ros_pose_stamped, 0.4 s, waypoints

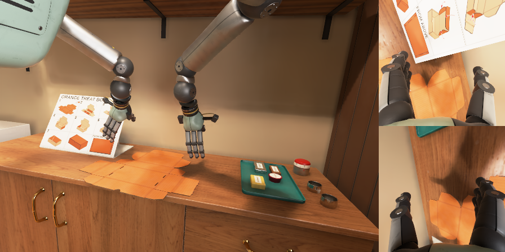R 650 -257 134, 48 -21 -85, -87 2 -50, 126, tips 0 -76 145, 23 74 146, 0 74 146, -23 74 146. L 695 117 144, 54 31 -78, 83 -38 42, 126, tips 0 76 144, 23 -74 147, 0 -74 147, -23 -74 147. Base. Camera -112 -347 354, 96 17 -21, 19 -98 6
right_pose: {position: {x: 0.6502, y: -0.2568, z: 0.1335}, orientation: {x: -0.652, y: 0.707, z: -0.250, w: 0.109}}
right_gripper: {position: 0.1261}
right_thumb: {thumb_x: 0.0000, thumb_y: -0.0764, thumb_z: 0.1448}
right_index: {index_x: 0.0230, index_y: 0.0740, index_z: 0.1461}
right_middle: {middle_x: 0.0000, middle_y: 0.0740, middle_z: 0.1461}
right_ring: {ring_x: -0.0230, ring_y: 0.0740, ring_z: 0.1461}
left_pose: {position: {x: 0.6947, y: 0.1169, z: 0.1442}, orientation: {x: 0.762, y: 0.556, z: 0.329, w: 0.034}}
left_gripper: {position: 0.1261}
left_thumb: {thumb_x: 0.0000, thumb_y: 0.0764, thumb_z: 0.1444}
left_index: {index_x: 0.0230, index_y: -0.0741, index_z: 0.1469}
left_middle: {middle_x: 0.0000, middle_y: -0.0741, middle_z: 0.1469}
left_ring: {ring_x: -0.0230, ring_y: -0.0741, ring_z: 0.1469}
base: {forward: 0.0000, left: 0.0000, turn_left: 0.000}

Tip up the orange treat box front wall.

right_pose: {position: {x: 0.6496, y: -0.2556, z: 0.1348}, orientation: {x: -0.650, y: 0.709, z: -0.248, w: 0.112}}
right_thumb: {thumb_x: 0.0000, thumb_y: -0.0754, thumb_z: 0.1445}
right_index: {index_x: 0.0230, index_y: 0.0738, index_z: 0.1462}
right_middle: {middle_x: 0.0000, middle_y: 0.0738, middle_z: 0.1462}
right_ring: {ring_x: -0.0230, ring_y: 0.0738, ring_z: 0.1462}
left_pose: {position: {x: 0.6995, y: 0.1159, z: 0.1381}, orientation: {x: 0.749, y: 0.568, z: 0.339, w: 0.033}}
left_thumb: {thumb_x: 0.0000, thumb_y: 0.0759, thumb_z: 0.1449}
left_index: {index_x: 0.0230, index_y: -0.0747, index_z: 0.1470}
left_middle: {middle_x: 0.0000, middle_y: -0.0747, middle_z: 0.1470}
left_ring: {ring_x: -0.0230, ring_y: -0.0747, ring_z: 0.1470}
